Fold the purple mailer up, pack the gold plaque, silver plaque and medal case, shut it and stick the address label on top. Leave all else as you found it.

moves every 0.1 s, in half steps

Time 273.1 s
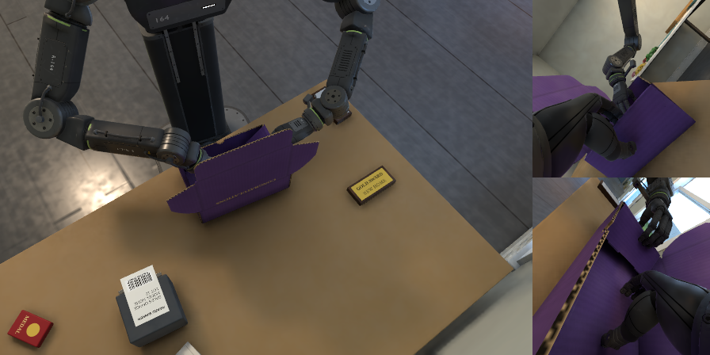C562 R472755381505598479599498512069t510498604i515578605m503580605r489581602l477581590e376704399 L507743400459583462577554535032t513484604i518439605m504439605r489437603l477435591e562696489

Li500504499m500501500
Li500503500m499500500
L502508500502500496500t500495500i500500501r500506500l500506500
L502510498502500492500t500490500i500499500l500511500
L502512498505500486500t500497500i500502500l500505500
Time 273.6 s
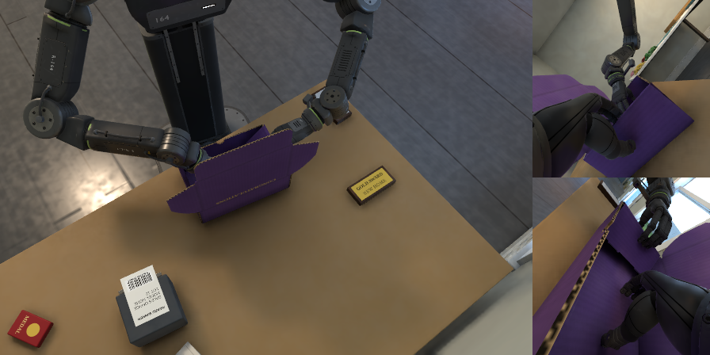C562 R472755381505598479599498512069t510498604i515578605m503580605r489581602l477581590e376704399 L507743400460584463578552536030t513480604i518437605m503438605r489440603l477441592e562695489

L502514498509500481500t501490497i500508498m500504499r501503499
L500516500514500473500t502480492i499515497m501508498r501505498
L500516500518500467500t503473489i499518496m501510498r501506498
L502512500518500463500t503478490i500514496
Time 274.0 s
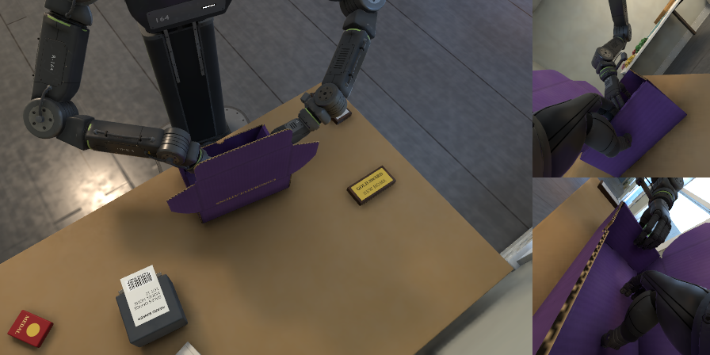C562 R472755381505598479599498512069t510498604i515578606m503580605r489581602l477581590e376704399 L507745400473591469584538538014t513470601i517445604m504444604r490443601l477442592e565691485

L500508500518500461500t503478491i500514496m500508498r500504499l500504500
L502510500514500467500i500515496m500509498
Ll500504500
Lt504478490i500516496m500509498r500503500
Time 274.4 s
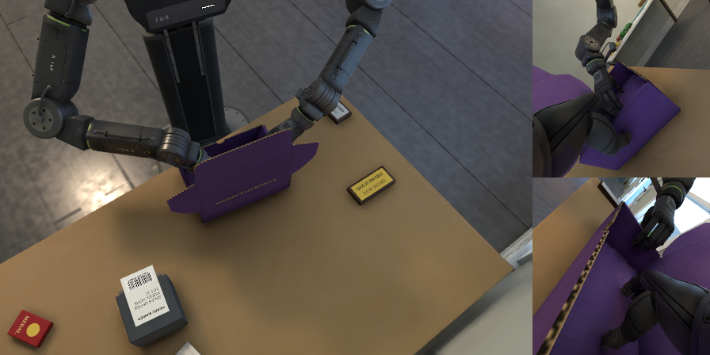C562 R472755381505598479599498512068t510499604i515579605m503580605r489581602l477581590e376704399 L507745400489596476589521540013t513470602i517445604m504445604r490445601l477445592e566685479

Lt504477489i499516495l500502500
hold
hold
L506508500506498494500r500504499l501502500
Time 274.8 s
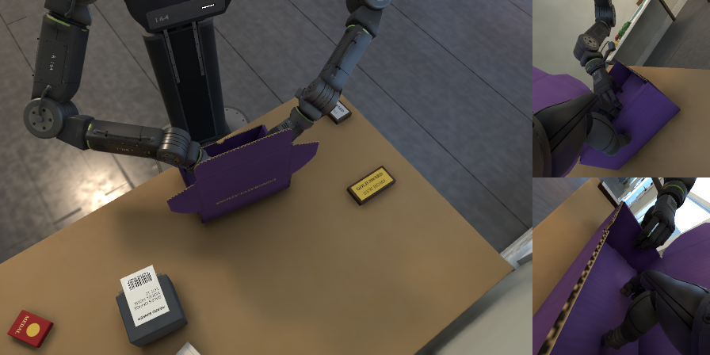C562 R472755381504598479599498512068t510499604i515579605m503580605r489581602l477581590e376704399 L507745400490597476590519540013t513470602i516445605m503445604r490445601l476447592e566685479

L508504500507498490500
L508504500
L508502500
hold
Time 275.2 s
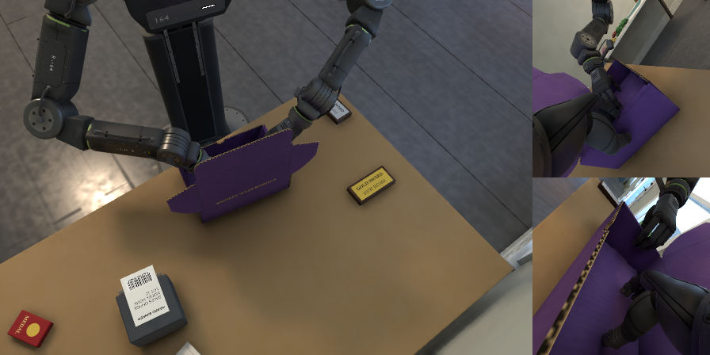C562 R472755381504598479599498512068t510499604i515579605m503580605r489581602l477581590e376705399 L507745400494597478590515541012t513470603i516445605m503445604r489446601l477447592e567684478

L510500501
hold
L508500500
L508498500
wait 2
L508496500
hold
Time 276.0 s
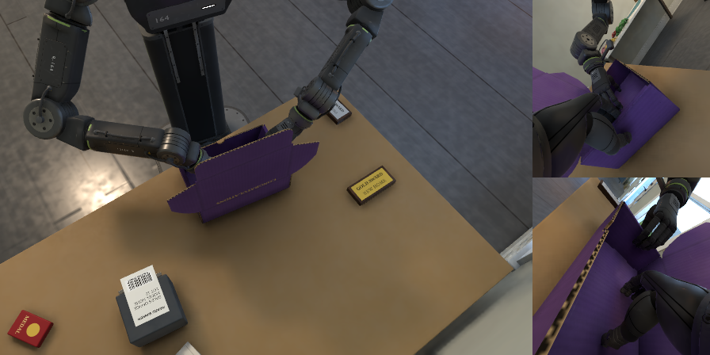C562 R472755381504598479599498512068t511499604i515579605m503580605r489581602l477581590e376704399 L507744400494598479590514541012t513470603i516445605m503445605r489446601l477447592e567684478

Lt503475488i500519494m500512496r500503500l499502499
hold
hold
L504498502t503473487m501510496r501504499
hold
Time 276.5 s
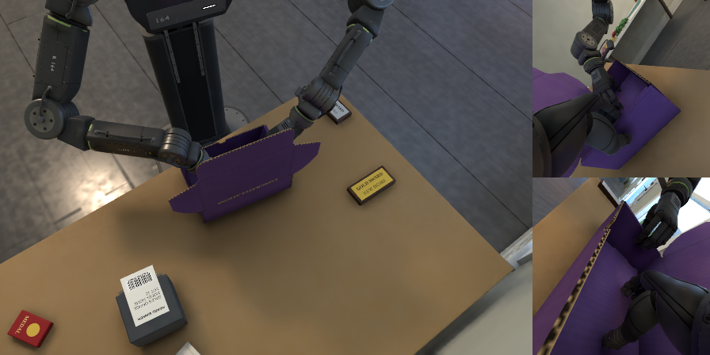C562 R473755381504598479599499512070t509499604i516582605m503580605r489581602l477581590e376705399 L508744400494598479590514541012t513471603i516447605m503446605r490447602l476449591e567683478

Lt502485494i501509497m501505498r500502500
L502500500t501500500i500501500m499500500r499500500
L502502500t500501500i500499500m499499500r500499500l500499500
L502504500t500501500i499499500m500499500r500498500l500498500
L502512500t500501500i500498500m500498500r500497500l500497500e499498492
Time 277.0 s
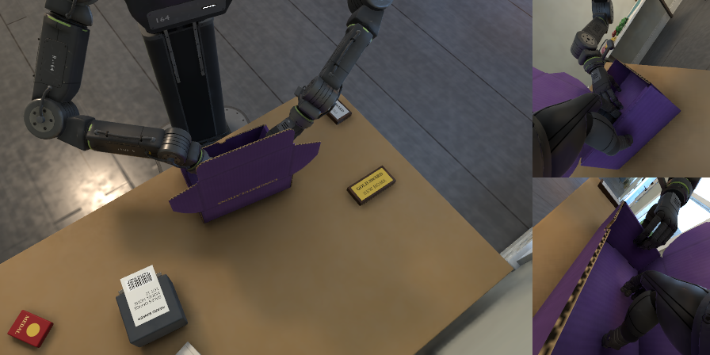C562 R473755381504598479599499512070t509499604i516582605m503580605r489581602l477581590e376704399 L508744400495598478590514541017t513473604i516444605m502444605r489445602l476447591e567684478

L502524500t500502500i500498500m500498500r500497500l500497500
L500534500t500503499i500498499m500497499r500497500l500497500
L500540500
L500534500t500501500
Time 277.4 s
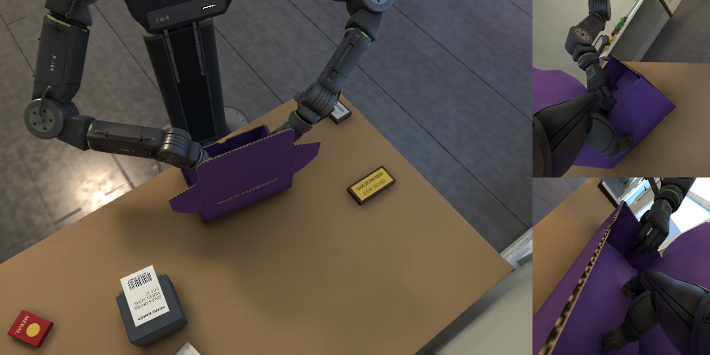C562 R473755381504598479599498512070t509499604i516582605m503580605r489581602l477581590e376704399 L508749400495597478590514541024t513476603i516440605m502440605r489441602l476444591e566685477

hold
L502512502r500500499
Lm500502500r500501499
Li500503500
Lm500503500
Lt500501501i502499500m501500500r501500500l501500501
Lt500498501
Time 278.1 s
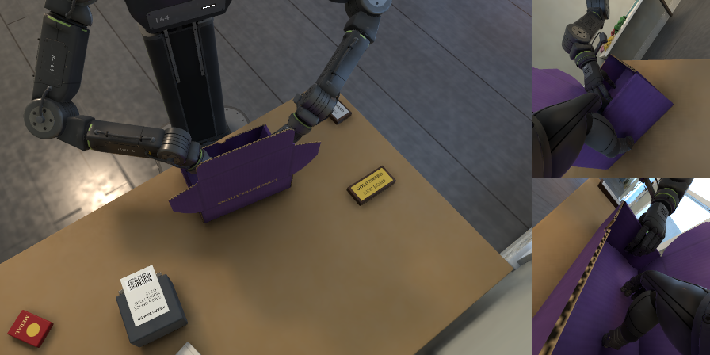C562 R473755381504598479599499512070t509499604i516582605m503580605r489581602l477581590e376705399 L507751400495597478590514541025t512476604i516439605m502439605r489440602l476443592e565686477

Lm501499500l501500500
Lt500496500i500499500r500500501
Lt500496500
Lt500499500l500499500
Lt501488496i500507499m500504499r500503499
Lt503477490i500514497m501508498r500506498l500501500
Lt504470485i500518496m501510497r500507498l500503500
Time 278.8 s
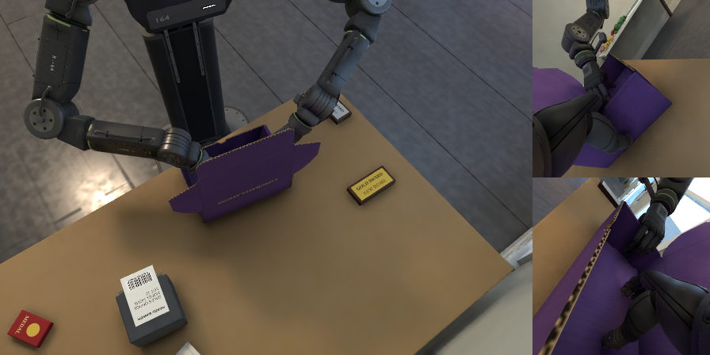C562 R473755381504598479599498512070t509499604i516582605m503580605r489581602l477581590e376704399 L508751400495597478590514541021t513472604i517438605m503438605r489439602l477441592e566686477

Lr501506499
Li499517496m500510498l501503500
hold
Lm500510497l501502500
Lr500506498
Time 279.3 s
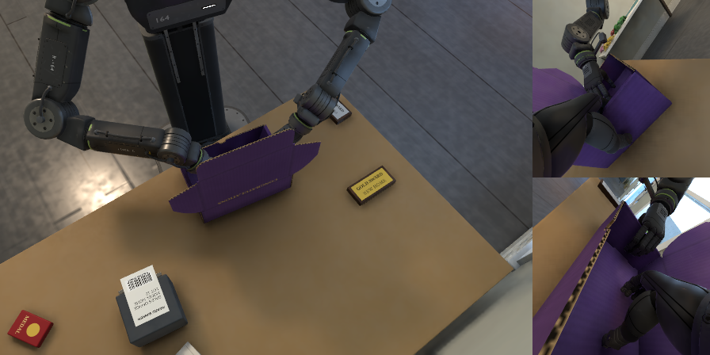C562 R473755381504598479599498512070t509499604i516582605m503580605r489581602l477581590e376704399 L508751400495597478590514541020t513471604i517439605m503439605r490440602l477442592e566686477

hold
L502502502
hold
hold
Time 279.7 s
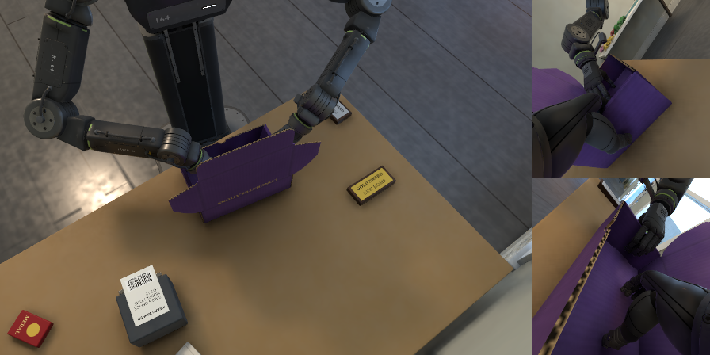C562 R473755381504598479599499512070t509499604i516582605m503580605r489581602l477581590e376704399 L508751400495597478590514541019t513471604i517439605m503439605r489440602l477442592e566686477

hold
hold
hold
L504500502
hold
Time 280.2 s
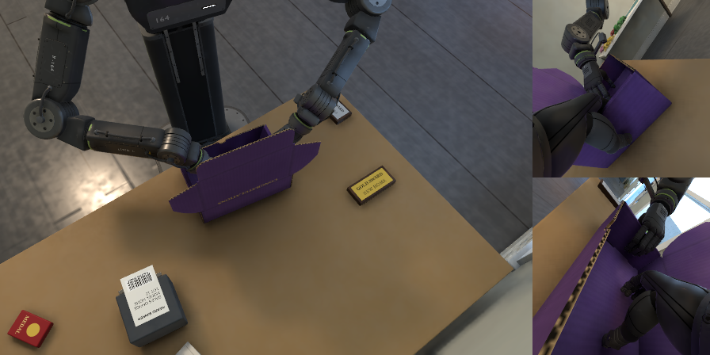C562 R473755381504598479599498512070t509499604i516582605m503580605r489581602l477581590e376704399 L508751400495597478590514541019t513471604i517439605m503439605r489440602l477442592e566686477

hold
L502498500i500517495m501510497l500503499
hold
hold
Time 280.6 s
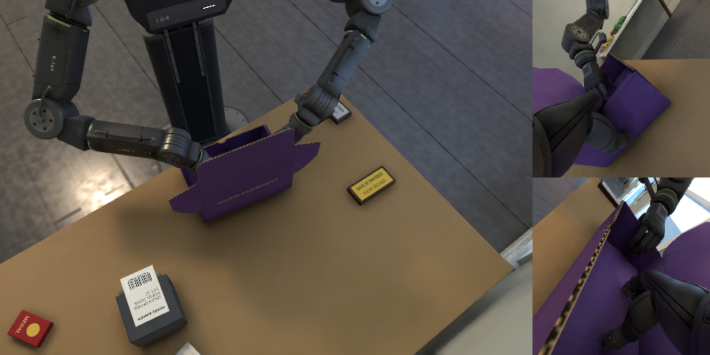C562 R473755381504598479599499512070t509499604i516582605m503580605r489581602l477581590e376705399 L508751400495598479590514541017t513470603i517441605m504440605r490441602l477442591e566686477

hold
hold
hold
hold
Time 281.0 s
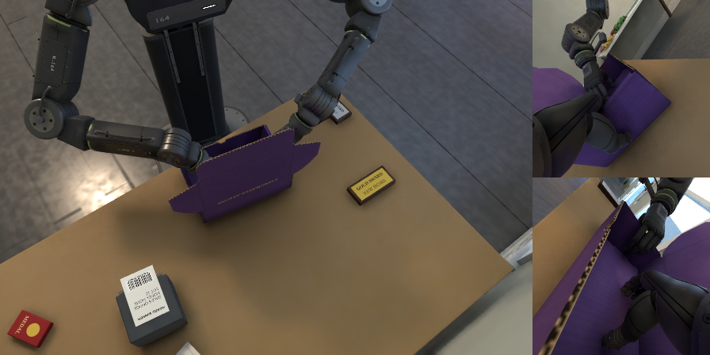C562 R473755381504598479599499512070t509499604i516582605m503580605r489581602l477581590e376704399 L508751400495598479590514541016t513470603i517441605m504441604r490441601l477443591e566686477

hold
hold
hold
hold
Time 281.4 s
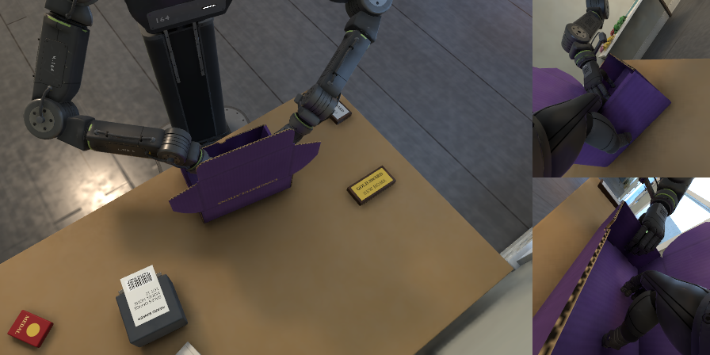C562 R473755381504598479599498512070t509499604i516582605m503580605r489581602l477581590e376704399 L508751400495598479590514541016t513470603i517442604m504441604r490442601l477443591e566686477

L502496502
hold
L502494502
hold
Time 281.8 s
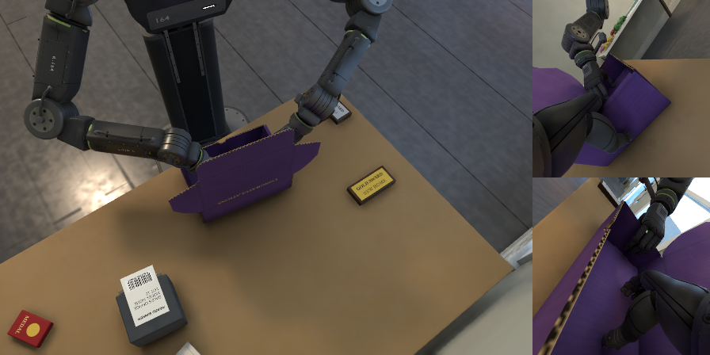C562 R473755381504598479599498512070t509499604i516582605m503580605r489581602l477581590e376704399 L508751400495598479590514541015t513469603i517442604m504442604r490442601l477443591e566686477

L502492502t503473487i500515496m500508498l501503500
hold
L502490502
L502490500t503473486i499516495m500509497r500504499l500503500
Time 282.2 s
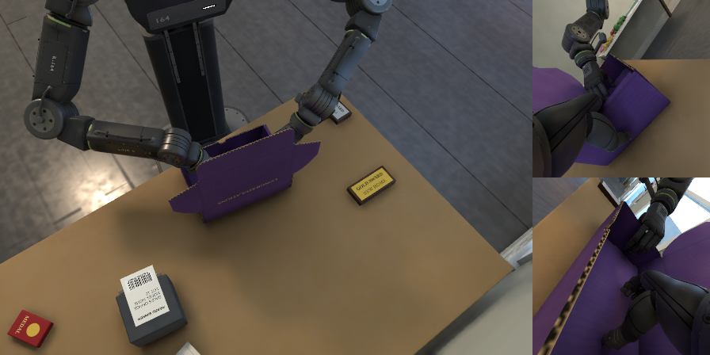C562 R473755381504598479599498512070t509499604i516582605m503580605r489581602l477581590e376704399 L509751400495598479590514541012t513468603i518443605m503443604r490442601l477443592e566685478

L502488500500500500500
L502488500
hold
Lt502476487i500512496m500505499r500501501l500502500
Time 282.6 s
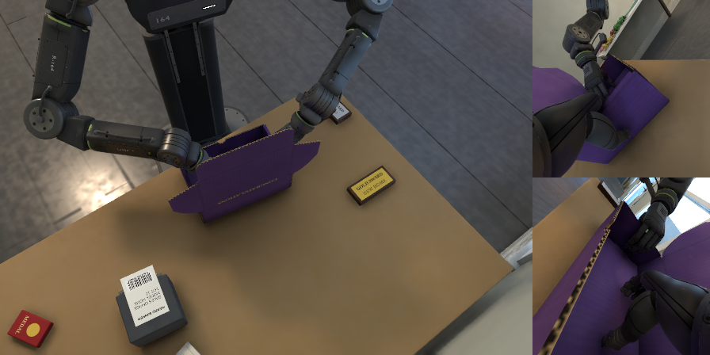C562 R473755381505598479599498512070t509498604i516581605m503581605r489581602l477581590e376704399 L509751400495598479590513541005t513464603i517448604m503447603r490445601l477445592e566685478

hold
Lm500506498r500502500
Lt502474486i500513495m501507497r500503499l500503500
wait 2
Lt499504499m500512494r501512496l499488500
Lt499514500r501512495l501490500
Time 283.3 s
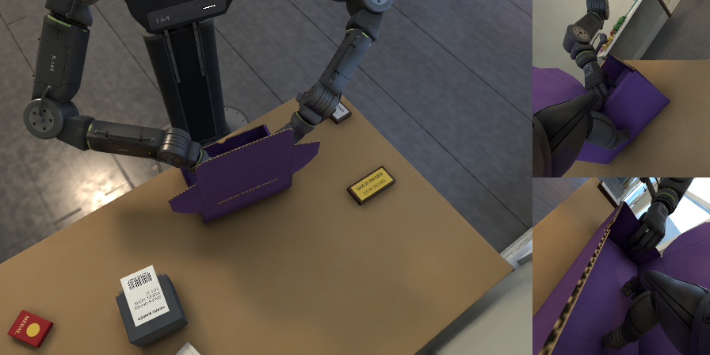C562 R473755381505598479599498512070t509498604i516581605m503581605r489581602l477581590e376704399 L509750400495598479590514541005t513466604i518449604m504448604r490448601l476444592e566685478

Lt500513499l501491500
Lt500515498i499510495l502497500
Lt499512499i499509496m501507496r500505497
Lt498506500i499510495m501508495l500499501
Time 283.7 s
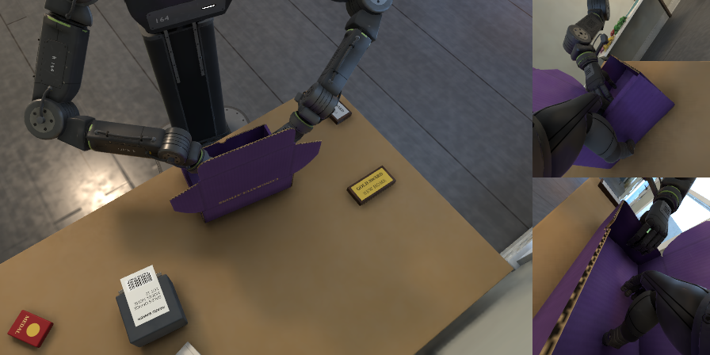C562 R473755381503598479599499512069t509500604i516584605m503581605r489581602l477581590e376705399 L508750400495598479590514541017t513483602i518455602m504454601r490454599l478434592e566685477

Lt498500501l499499501
Li499510495m500508495l499497500
Lt500497501m500508495l499495499
Li499510494
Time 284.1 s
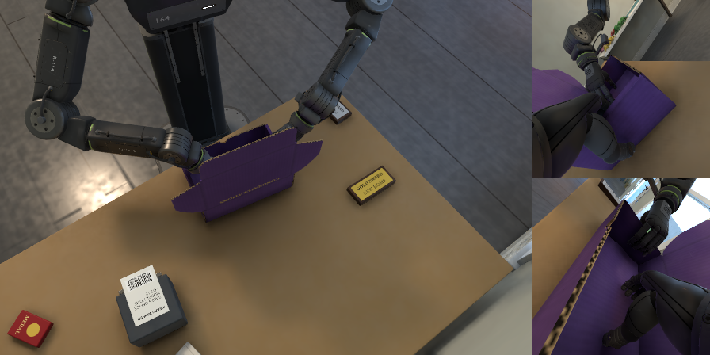C562 R473755381503598479599499512071t509500604i517586604m503581605r489581602l477581590e376705399 L508750400495598479590514541015t511484603i518457601m504456600r490455597l476431593e566685477

R494518500
Li498510494l500499500
Li498510494
Ll500499500
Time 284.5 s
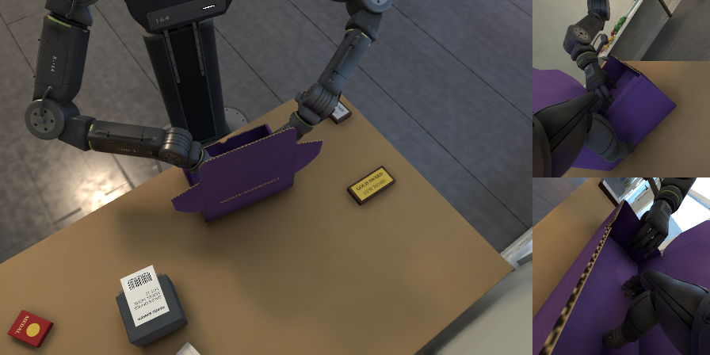C562 R473755381503598479599499512071t509500604i517586604m503581605r489581602l477581590e376705399 L508750400495598479590514541012t511482604i515458600m505457600r490456597l476428592e566685477

L506500504i502511494r501503498l500498500
L506506502500500502500r501505498
L504510502i501510494r501506497l500499500
L504514504500500502500m499507495
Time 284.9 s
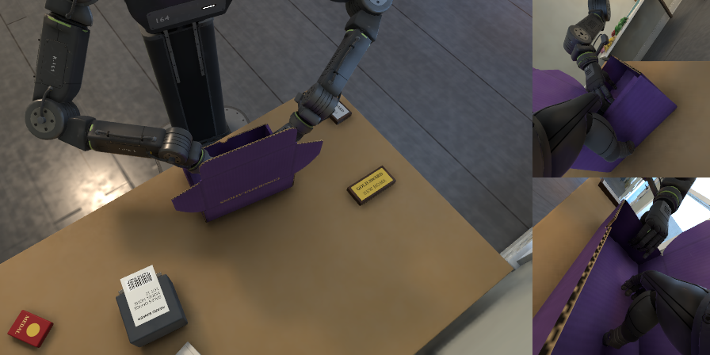C562 R473755381503598479599500512071t509500604i517586604m503581605r489581602l477581590e377705399 L508750400494597478590515541010t511482604i517460600m505459599r490458596l476426592e566685477

L504516504500498502500m499507495
L504518504500498504500i498507495r500503499
L506520506
L508522506
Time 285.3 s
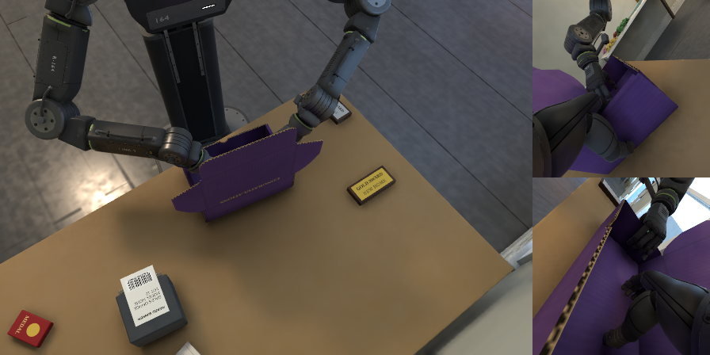C562 R473755381503598478599500512071t509501604i517586604m503582605r489581602l477581590e377705399 L507751399492597477589517541008t511483604i517463597m505462596r490461595l475426592e565687477

L508524506t501500500i499507496
L508524504i499508495
L508524504t502502500i499509494m499504498
L508524506t502503501r500501499
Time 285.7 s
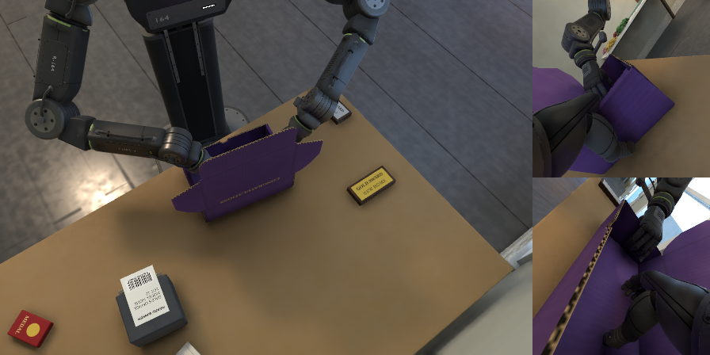C562 R473755381503598478599500512071t509501604i517586604m503582605r489581602l477581590e377705399 L507754399491597477589518541008t512484604i517463597m505462596r490461595l475426592e565688477

L508524506i499508495m499503499
L508526506
L508526506t501497499r500502499
Lt502496498m499504497r501504497
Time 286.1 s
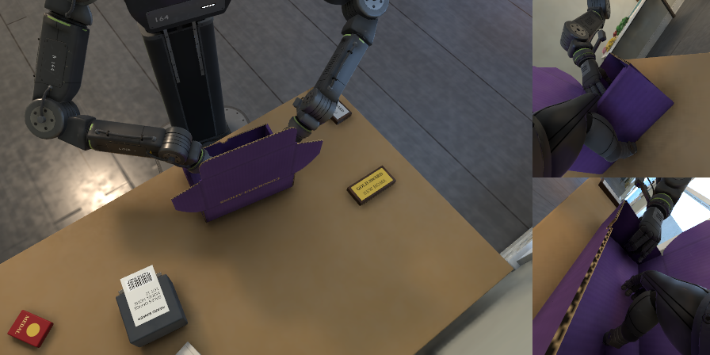C562 R473755381503598478599500512070t509501604i517586604m503582605r489581602l477581590e377705399 L507754399492597477589517541010t513485604i517464596m505462596r490461594l475426592e564688477

L508526506t502495499m498505497r501505497
hold
Lt502496501
Lt502495501
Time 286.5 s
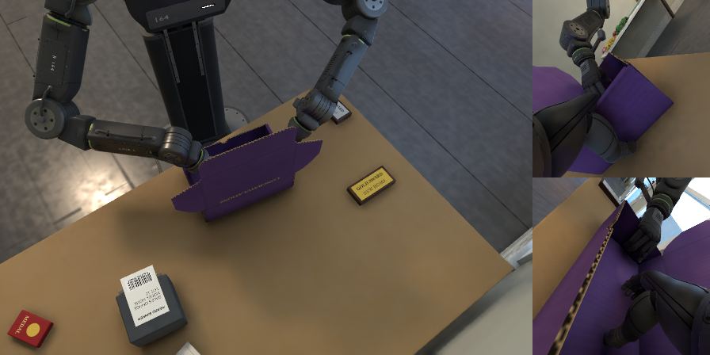C562 R473755381503598478599500512070t509501604i517586604m503582605r489581602l477581590e377705399 L507754399492597477589517541007t513483604i517464596m505463596r491462594l475426592e564689477

R496510500502498500500 Li499505497m499503498r500503498
R500474506506490502500t504495500i501496501m500501500r500502500l500502499 L510518507t501499500i500502499m500501499r500501499
R503428512508482502500t504492500i501499501m500504500r500504500l500504498 L512512507500500500500t500501499i500500499m500500499r500499500
R501386512508478499500t502492500i500502501m500506500r500506500l500506497 L512504507500500500500t500503499i500499500m500499500l500498499
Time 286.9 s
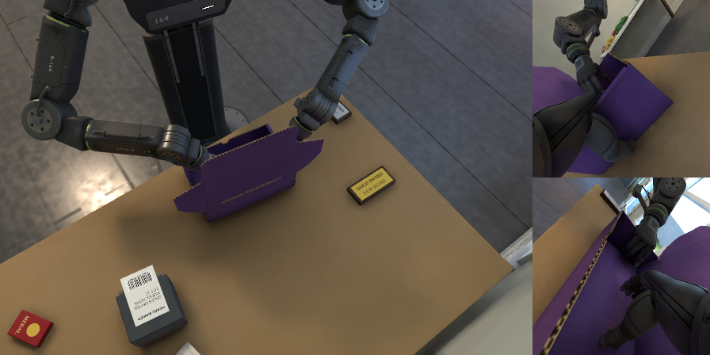C562 R473749382503598481598500518077t512495604i518584605m503584605r489584602l477582589e376703397 L508755399493597478590516542008t513483603i518463597m505462595r490462594l475426592e565688477

R489370509508480497500t501495500i500503500 L512496507500498498500t500504499i500499500m500498500r500498500
R462382500508486495500i500502500 L506480506502498496500t500503500i500498501m501498501r500498500l500497499
R433402488508490493500t500499500 L502466506502500494500t500505501i500487505m502488505r499490504l501495498
R403430474507494490500 L498454504502500492500t500509501i501475507m503479507r499477507l501489496
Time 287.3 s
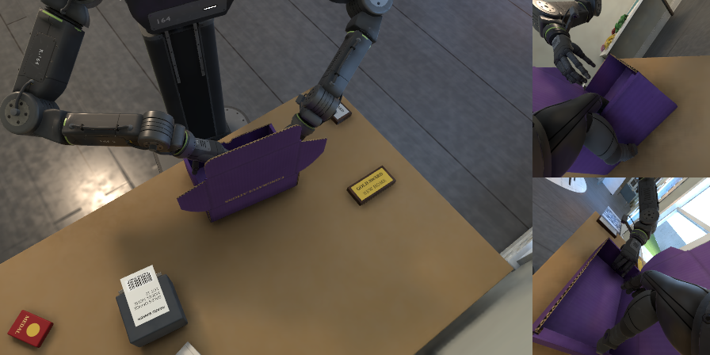C562 R468731382507599485597497525081t513492604i518587605m503587605r489588602l477587587e370693393 L509752400495598479589514542017t513487603i518458599m506458597r490458595l476425592e566686478

R384452463507496488500 L496448502504500492500t500513501i502471507m500472507r499472507l501491496
R372470456507498490500 L500422502504500492500t500516501i501472504m498473505r500473504l501493497
R371480452507500490500 L504398504504498492500t500515499i500476501m499476502r500480502l500494497e520448501
R371486450506500492500 L515398513504490494500t500510499i498486500m497482501r500482500l499494497
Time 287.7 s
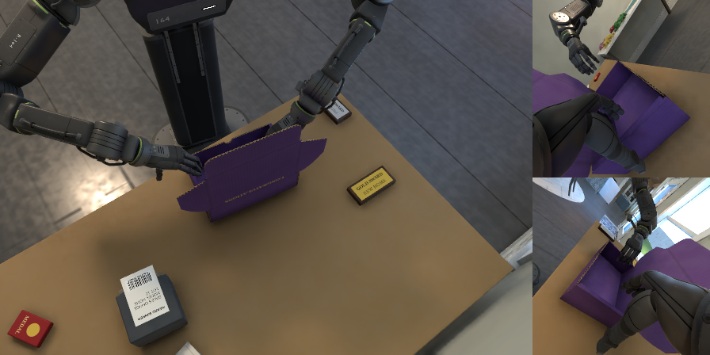C562 R445725373514598490596489527081t513491604i518587605m503587605r489588602l477587586e352683400 L510737400500598481590508543076t513507604i519418606m506420605r489422603l477415587e568680478

R371490450508500493500 L527420522504478496500t500504499i498493499m498489500
R369492448508500493500 L538450530504468500500t499500500i499497499r500493499l500498499
R377492450506500492500 L548472535504458500500
R412494464 L552486539502454502500
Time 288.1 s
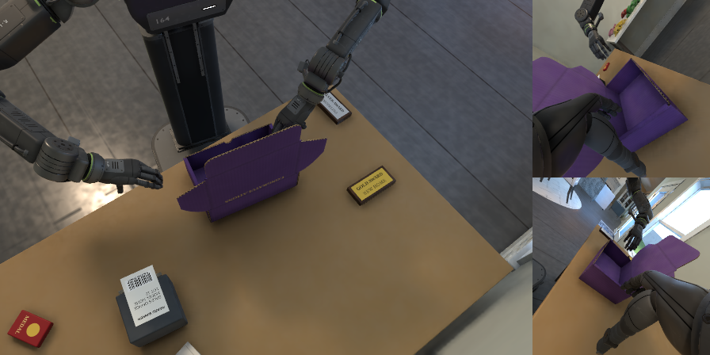C562 R424723365519598494595483526081t513491604i518587605m503587605r489588602l477587586e341675407 L517728405504599484579507560081t512509604i518414605m504413605r489412602l476412586e571673486

L554490541502452502500i500499500
L554490541502452502500
L556490542504452502500
L554490539504452502500
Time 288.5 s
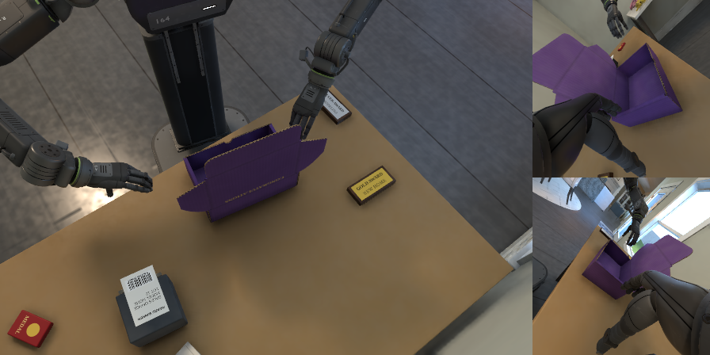C562 R421723363519598494595483526081t513491604i518587605m503587605r489588602l477587586e339673409 L526726412507599487559507581081t512509604i518413605m504413605r489412602l476412586e573668498

L554490539504452502500
L552490539504452502500
L554490535504452500500l500501501
L558496510504452500500
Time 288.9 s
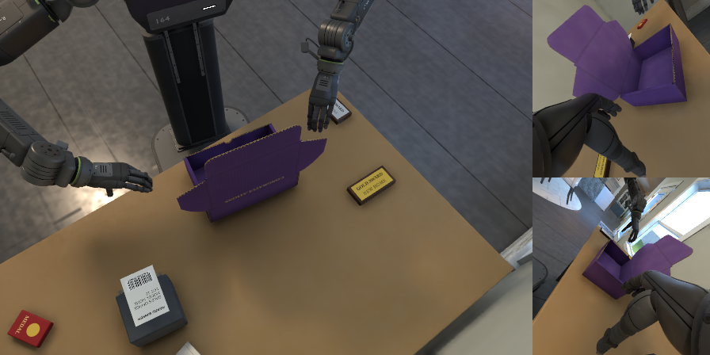C562 R421723363519598494595483526081t513491604i518587605m503587605r489588602l477587586e339673409 L535725418509599491533505594081t512509604i518413605m504413605r489412602l476413586e572663508

L562502476502452500500
L565508446502450502500
L566512430502450502500
L569512424502450500500
